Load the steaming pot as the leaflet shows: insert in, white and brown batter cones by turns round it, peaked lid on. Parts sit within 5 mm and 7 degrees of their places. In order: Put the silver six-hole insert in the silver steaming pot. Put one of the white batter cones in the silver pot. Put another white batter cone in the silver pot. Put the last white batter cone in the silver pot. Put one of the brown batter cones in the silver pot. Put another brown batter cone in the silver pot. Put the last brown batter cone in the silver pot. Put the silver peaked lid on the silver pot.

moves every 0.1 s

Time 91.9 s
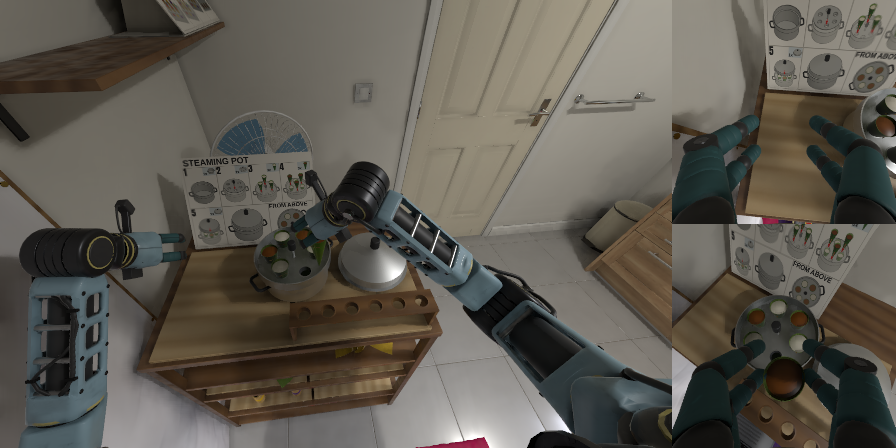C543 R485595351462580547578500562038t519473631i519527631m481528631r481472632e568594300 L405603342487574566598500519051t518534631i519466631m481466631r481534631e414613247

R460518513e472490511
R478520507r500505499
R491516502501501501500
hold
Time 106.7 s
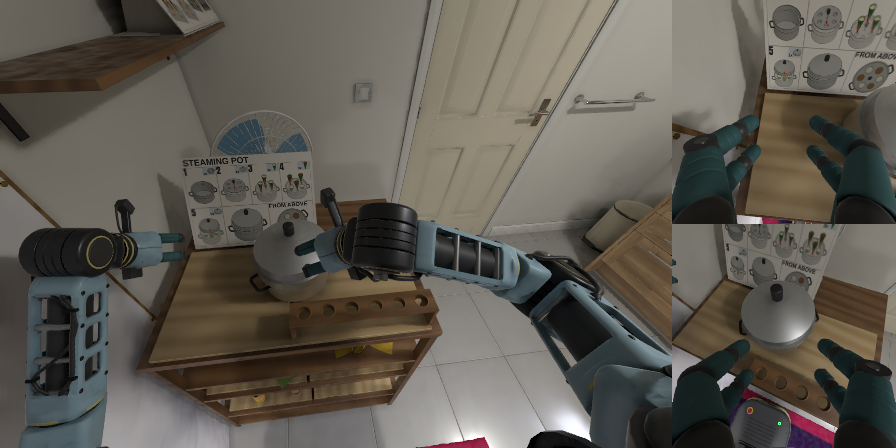C543 R495589330466575558586500550070t519457631i519543631m481542631r481457631e581583303 L405603342487574566598500518051t518534631i519466631m481466631r481534631e414613248

hold
hold
hold
hold
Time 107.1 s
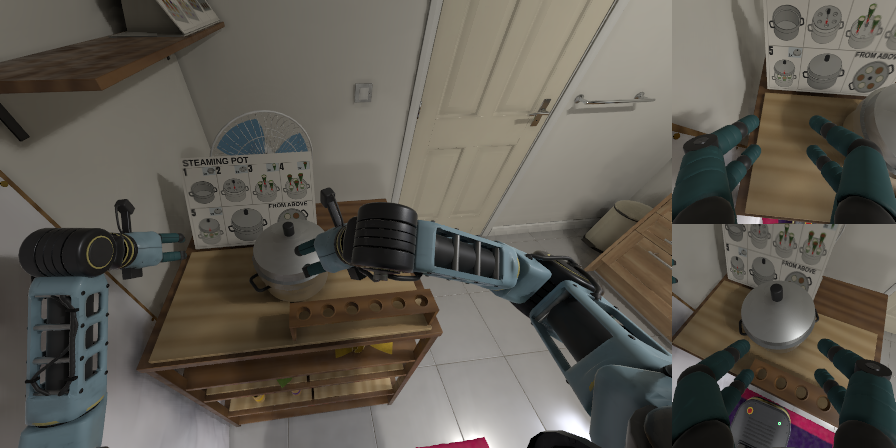C543 R495589330466575558586500550070t519457631i519543631m481542631r481457631e581583303 L405603342487574566598500518051t518534631i519466631m481466631r481534631e414613248

done
